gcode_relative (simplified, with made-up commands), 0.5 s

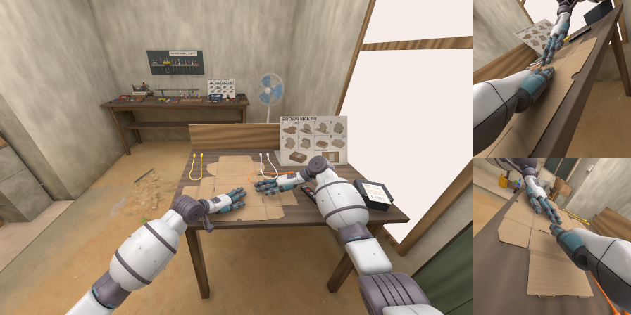R 843 -216 796, 3 13 -99, 30 94 13, 33, tips 73 128 92, 37 174 124, 6 189 126. L 768 43 762, 23 -19 -96, -73 62 -30, 41, tips 72 -128 92, 38 -183 113, 6 -196 117. Base. Head 0 31. Camera 225 0 1413, 85 0 -52, 0 -100 0

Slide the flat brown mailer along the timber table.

T1 G91 G1 X0.2 Y-0.1 Z-2.5 A0.0 B0.0 C0.0 S32.7
T2 G91 G1 X-22.1 Y0.1 Z-3.0 A0.0 B0.0 C0.0 S25.2
T2 M100 (index) -0.7 5.8 6.5
T2 M100 (middle) -0.2 5.3 5.5
